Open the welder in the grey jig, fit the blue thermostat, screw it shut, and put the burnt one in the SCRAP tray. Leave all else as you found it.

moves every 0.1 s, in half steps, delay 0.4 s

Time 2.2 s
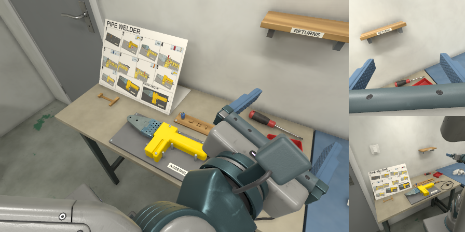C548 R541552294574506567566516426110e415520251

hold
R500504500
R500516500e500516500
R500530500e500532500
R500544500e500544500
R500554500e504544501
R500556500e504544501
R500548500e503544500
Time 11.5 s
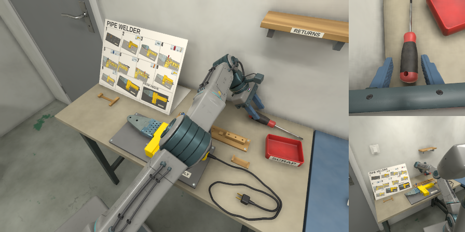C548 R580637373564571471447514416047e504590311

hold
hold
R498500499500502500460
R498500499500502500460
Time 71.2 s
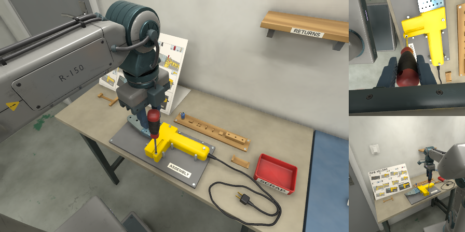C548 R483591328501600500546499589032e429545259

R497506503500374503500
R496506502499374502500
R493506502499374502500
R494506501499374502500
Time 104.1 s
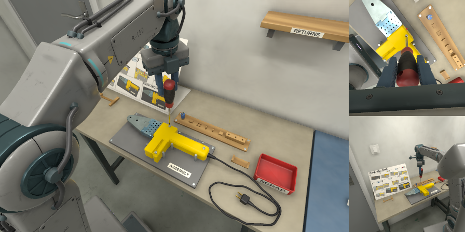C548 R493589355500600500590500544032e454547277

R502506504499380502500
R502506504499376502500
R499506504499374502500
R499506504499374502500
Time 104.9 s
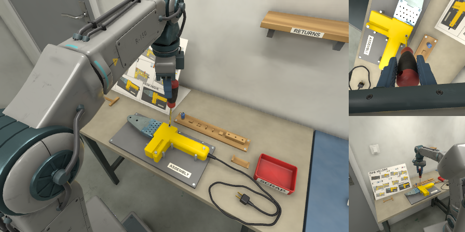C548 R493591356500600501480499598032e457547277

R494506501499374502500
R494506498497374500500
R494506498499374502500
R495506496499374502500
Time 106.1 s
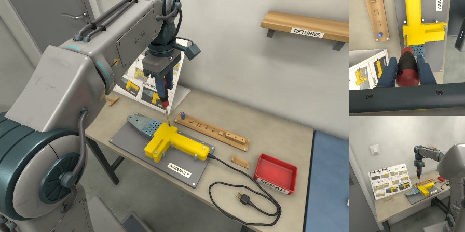C548 R491591356500600501470501405032e458547275

R501490498499424502500
R501476498499476502500
R499478502500542500500
R497490503500594500500
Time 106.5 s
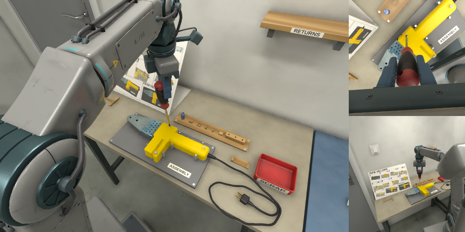C548 R491591355500600501552500415032e458547274

R499500504500622500500
R499500504498628499500
R499502504498628499500
R502502504498628499500
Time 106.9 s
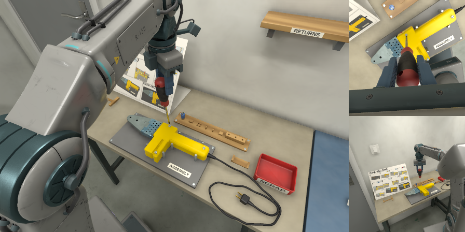C548 R491588355500600500546500411032e459547275

R503500503500628500500
R503500503500626500500
R503500503500626500500
R506500502500628500500
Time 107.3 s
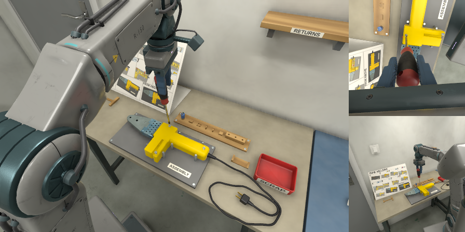C548 R491588356500600500459500409032e458547276

R506500502500628500500
R504502501500628500500
R504500498500628500500
R504500498500628500500
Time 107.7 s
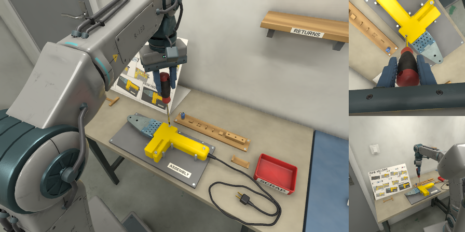C548 R492588356500600500403500475032e457548277

R505500497500628500500
R503500497500628500500
R502500494500628500500
R501500496500626500500
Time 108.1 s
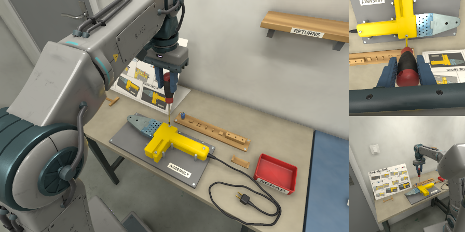C548 R493588356500600500427500569032e457548278

R501502496500626500500
R498500496500628500500
R498500496500628500500
R498500496500620500500
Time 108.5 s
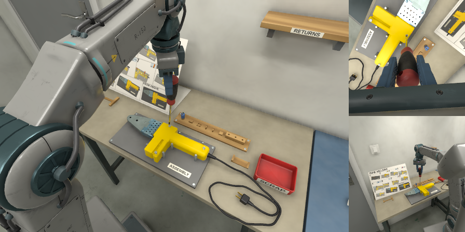C548 R493588356500600500498500600032e456547278

R500500497500578500500
R500498497500532500500
hold
R500500500
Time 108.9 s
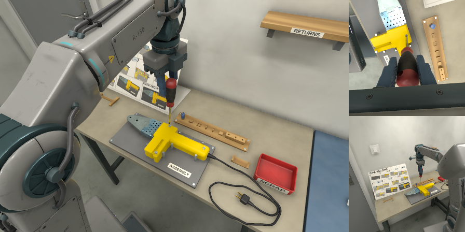C548 R493589355500600501576500565032e455547278

R500502500500498500500
R500512500500488500500
R501520498500468500500
R503516500500432500500
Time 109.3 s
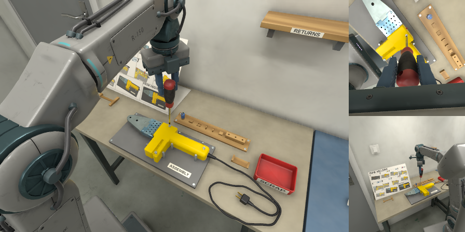C548 R493589354500600501589500545032e454547277

R502506501500398500500e511502499
R502506504497380500500
R502506504499376502500
R499506504499374502500
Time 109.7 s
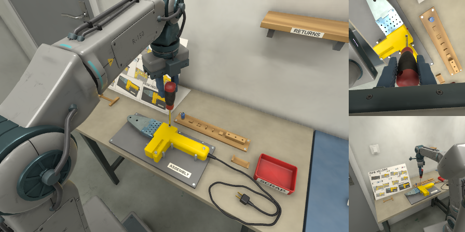C548 R493591354500600501582499558032e454547277

R497506503500374500500
R497506503497374500500
R497506503497374500500
R496506502497374500500
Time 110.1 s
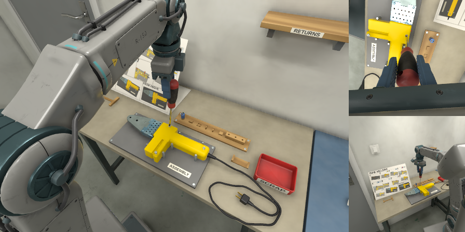C548 R493591355500600501502499600032e456547277

R496506499499374502500
R496506499497374500500
R496504499497374500500
R494504498497374500500
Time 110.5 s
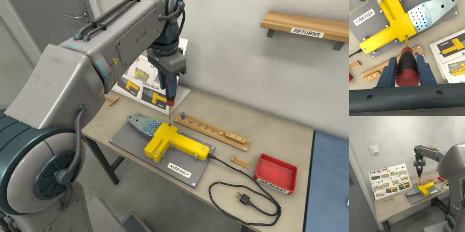C548 R493591356501600501424500565032e457547277

R495504496497376500500
R497504495497376500500
R497504495497374500500
R498504493497374500500
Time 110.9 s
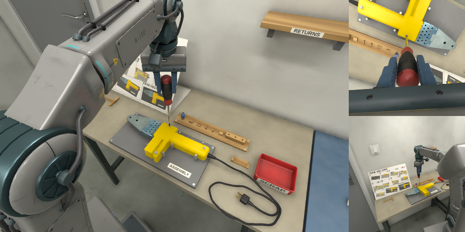C548 R492591357500600501400500494032e457547277

R498504493498374499500
R501504493497374500500
R502504494497374500500
R502504494497374500500
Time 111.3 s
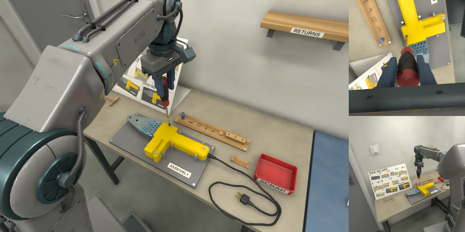C548 R491591356500600501450501414032e457547276

R502502494498384499500
R501490496500424500500
R501476498499476502500
R499478502499542502500
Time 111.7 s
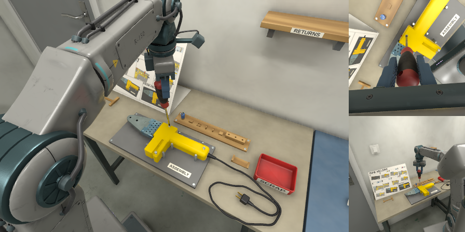C548 R491591355500600501535501406032e458547275

R497490503498594499500
R497500503498622499500
R499500504498628499500
R502502504500628500500
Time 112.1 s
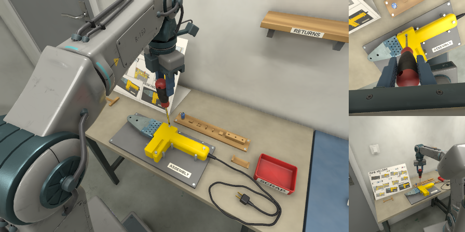C548 R491587355499600500554500416032e459547275

R502500504500628500500
R502500504500628500500
R502500504498628499500
R505502504498626499500
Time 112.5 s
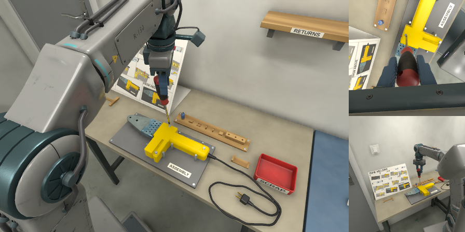C548 R491588355500600500470500405032e458548276

R504500501500626500500
R504500501500628500500
R506500499500628500500
R506500499500628500500
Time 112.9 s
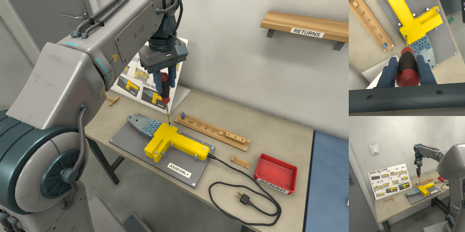C548 R491588356500600500407500464032e457548277

R505500497500628500500
R503500497500628500500
R503502497500628500500
R503500497500628500500
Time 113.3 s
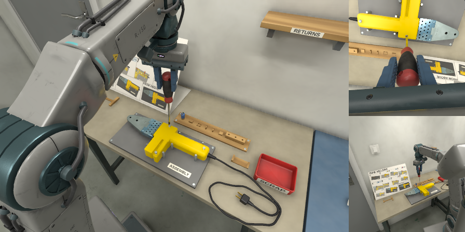C548 R492588356500600500409500541032e457548278

R501500496500628500500
R499500494498628499500
R499500494498628499500
R499500494500626500500
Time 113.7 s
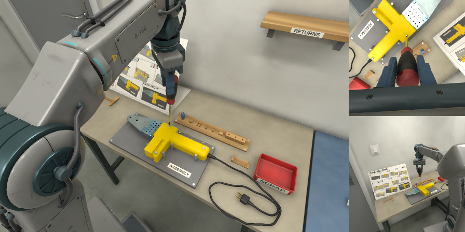C548 R493588356500600500486500599032e456548278

R498500496500618500500
R500500497500578500500
R500500500500532500500
R500500500500506500500
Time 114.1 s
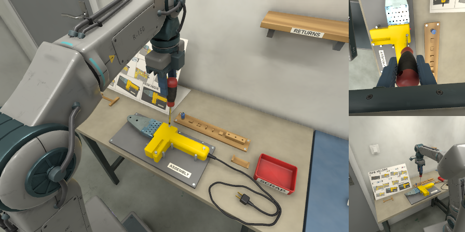C548 R493588355500600500569500573032e454547278

hold
hold
R500510500500486500500
R499520502500468500500
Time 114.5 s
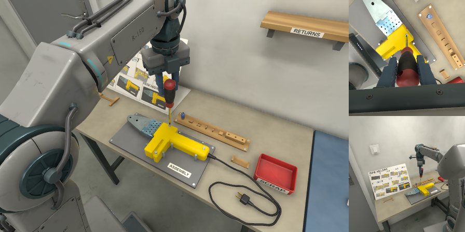C548 R493588354500600500590500544032e454547278

R500516503500432500500
R502506504500398500500
R502506504499380502500
R502506504499376502500e514502499
R499506504500374503500
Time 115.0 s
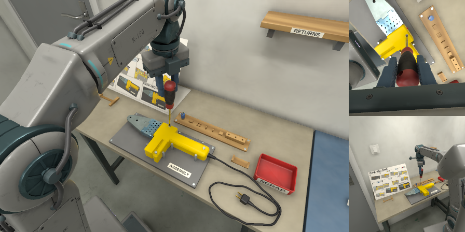C548 R493591355500600500582500557032e454547277

R499506504500374503500
R497506503499374502500
R496506502499374502500
R496506502499374502500
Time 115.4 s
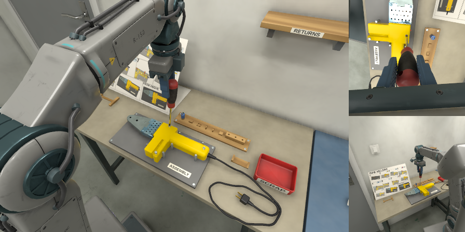C548 R493591355501600500524499597032e455547277

R494506501499374502500
R494504501497374500500
R496504499496376502500
R495504496496376502500
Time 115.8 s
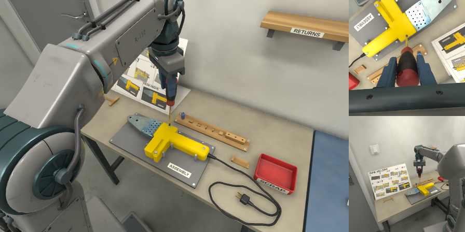C548 R493590356501600501432500573032e457547277

R497504495499374502500
R497504495499374502500
R497504495497374500500
R497504495497374500500
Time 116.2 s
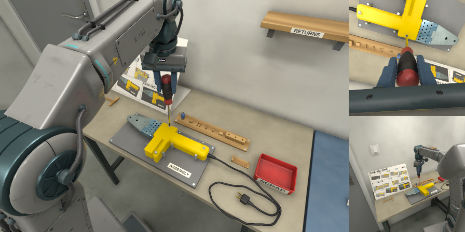C548 R492590357501600501400501495032e457547277

R498504493497374500500
R501504493497376500500
R502504494497376500500
R502504494499374502500
